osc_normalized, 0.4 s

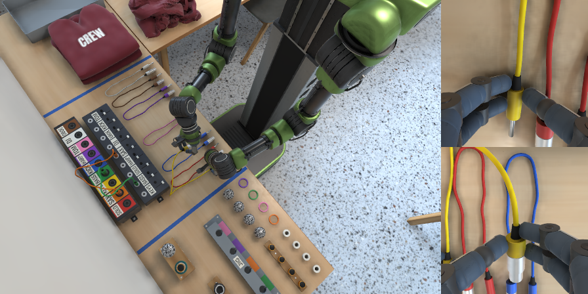R 460 0 864, 21 -2 -98, 8 -100 4, 10, tips 0 -14 145, 12 12 146, -12 15 147. L 395 117 768, -6 2 -100, -8 -100 -2, 11, tips 0 16 146, 12 -11 147, -12 -13 147. Base. Camera 696 354 2020, -29 -22 -93, -77 63 9

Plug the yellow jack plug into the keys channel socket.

[0.000, 0.000, 0.000, 0.000, 0.000, 0.000, 1.00, 0.000, 0.000, 0.000, 0.000, 0.000, 0.000, 0.000, 0.000, 0.000, 0.000, 0.000, 0.000, 0.000, 0.000, 0.000, 1.00, 0.000, -0.101, -0.042, 0.000, 0.049, -0.030, 0.000, 0.071, -0.023, 0.000, 0.000, 0.000]
